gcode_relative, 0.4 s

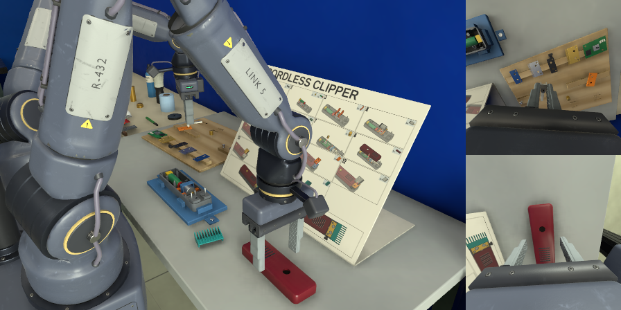R 349 -298 40, 0 0 -100, -100 2 0, 68. L 468 218 106, 1 1 -100, 34 94 1, 13. Base. Camera 17 -665 469, 50 74 -44, 82 -57 -3

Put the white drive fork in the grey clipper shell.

T1 G91 G1 X-0.1 Y-0.4 Z-0.1
T2 G91 G1 X-30.7 Y-58.0 Z-1.0 A0.1 B0.0 C-16.6 S7.7
